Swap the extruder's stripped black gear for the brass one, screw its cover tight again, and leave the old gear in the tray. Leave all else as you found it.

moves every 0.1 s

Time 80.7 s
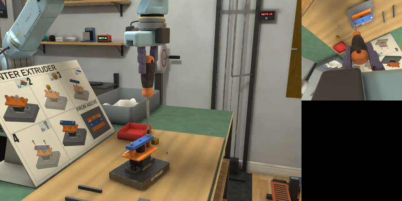C513 R500521426500600500446500416031e432461469

R492502503500444500500e486493491
R492502502500445500500e486494490
R491502500500447500500e487496491
R492502498500447500500
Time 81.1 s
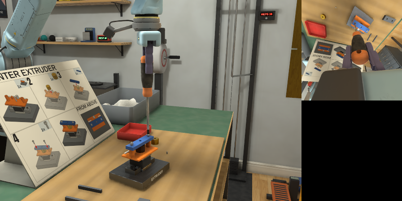C513 R496521427501600500526500403031e426458466

R492502497500448500500
R493502496500449500500
R493502495500449501500
R495501493500451501500
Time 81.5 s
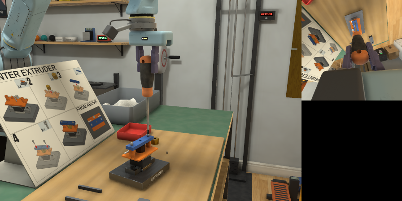C513 R494521425501600500587499450031e421458462

R495501493500453501500
R497497495500471501500
R498493498500492501500
R500494502500517501500
